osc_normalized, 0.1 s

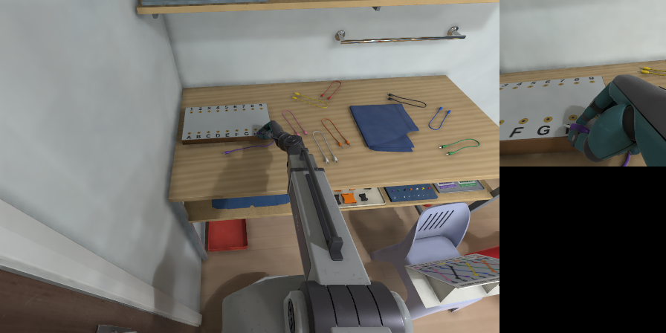R 746 62 875, 37 64 -68, 92 -32 20, 0, tips 17 39 122, 16 61 122, 7 33 74, -8 29 67, -17 31 60. Base. Head -5 53. Camera 28 165 1606, 60 -5 -80, -8 -100 0

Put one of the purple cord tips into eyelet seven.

[0.013, 0.002, 0.071, -0.029, 0.015, 0.014, 1.00, -0.001, -0.007, 0.007, 0.000, 0.006, 0.006, 0.000, -0.001, 0.014, 0.000, 0.005, 0.008, 0.001, 0.000, 0.006, 0.000, 0.000, 0.000, 0.000, 0.000]
